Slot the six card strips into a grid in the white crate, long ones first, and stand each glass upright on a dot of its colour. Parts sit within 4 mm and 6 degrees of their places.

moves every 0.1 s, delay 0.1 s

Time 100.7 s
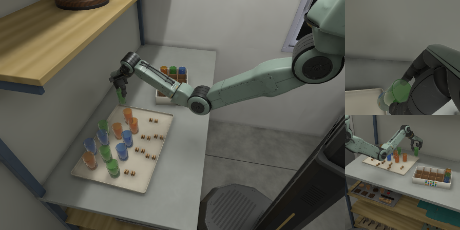C544 R435670473498600502438497579025t520525649i520585650m508553580r487549572e533640416

R535487541499500499500m500501497r500501497
R535491541
R536494542
R536496542m500501499r500501499
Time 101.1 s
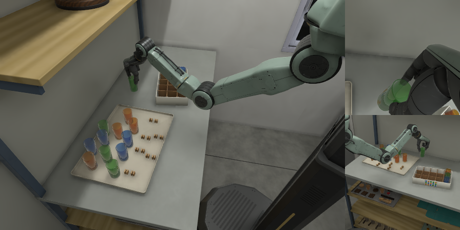C544 R450663491498600501438498579026t520524649i520585650m508553577r487550569e539641425

R536498542
R536499542
R536499542
R536499542
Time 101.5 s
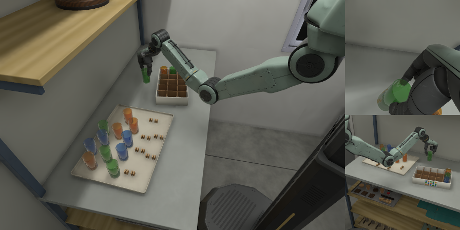C544 R467662510499600501438498579026t520524649i520585650m508554576r487551568e547642435

R536500542
R535500540
R530501534
R522502526
